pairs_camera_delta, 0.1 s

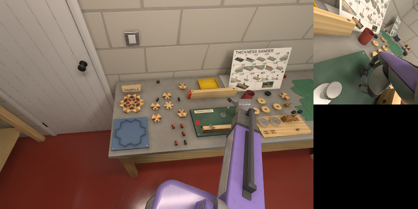R 541 72 953, 0 61 79, 85 -42 33, 2, tips 18 31 105, 18 63 104, 7 33 71, -8 28 65, -17 31 56. Base. Camera 831, 0 -61 -80

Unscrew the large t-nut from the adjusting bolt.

position x=+1 y=+1 z=+2 rotation rx=+0.5 ry=-15.8 rz=-20.0 grip=-2 thumb thumb_x=-1 thumb_y=+3 thumb_z=-3 index index_x=+1 index_y=-6 index_z=-2 middle middle_x=+0 middle_y=-1 middle_z=+1 ring ring_x=+0 ring_y=+0 ring_z=-1 little little_x=+0 little_y=+0 little_z=+1 | base forward=+0 left=+0 turn_left=+0.0
